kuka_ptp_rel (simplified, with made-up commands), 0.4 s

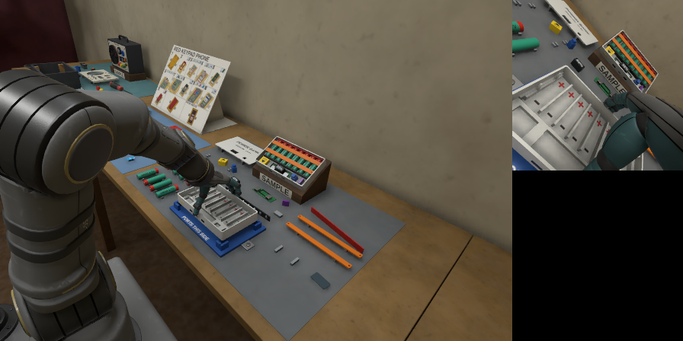R joints -89 -18 -60 136 -65 35 76, 402 121 50, 0 0 -100, 100 0 0, 81, tips 13 -20 98, 18 96 100, 4 96 102. Torso joints 469. Base. Camera 52 -359 508, 60 61 -52, 73 -68 6

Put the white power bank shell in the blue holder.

PTP_REL {A1 0.68, A2 3.71, A3 -0.68, A4 1.41, A5 -2.63, A6 -4.96, A7 4.45}
SET_thumb({thumb_x -1.7, thumb_y -0.2, thumb_z 0.0})
